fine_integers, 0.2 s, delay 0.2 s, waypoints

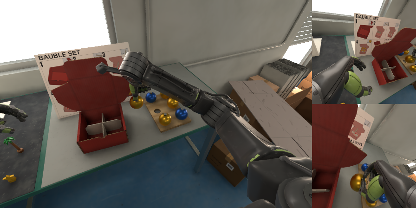R 559 -147 149, 4 6 -100, 87 -49 1, 2, tips 18 34 106, 19 57 108, 6 43 67, -10 41 60, -21 40 54. L 538 245 192, -25 -68 -69, -96 8 26, 57, tips 15 -11 124, 23 -83 125, 7 -83 125, -10 -40 66, -22 -39 60. Base. Camera 100 -32 534, 68 -30 -67, -40 -92 0
55915,-14735,14950,-26871,-15651,-969,176,1763,3369,10627,1869,5743,10837,627,4348,6740,-955,4093,6042,-2117,4031,5446,53760,24488,19168,16921,-16526,4232,5748,1470,-1062,12403,2339,-8322,12520,657,-8297,12534,-979,-3999,6607,-2153,-3904,5984,0,0,0

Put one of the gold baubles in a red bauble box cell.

57124,-4365,14950,-28422,-12272,-1350,0,1755,3770,10428,1953,5263,10545,627,4448,6591,-1015,4252,5767,-2117,4081,5296,53729,24467,19105,16915,-16522,4240,5771,1474,-1049,12403,2337,-8341,12521,654,-8317,12538,-1008,-4008,6528,-2136,-3905,5995,12,-2,-2
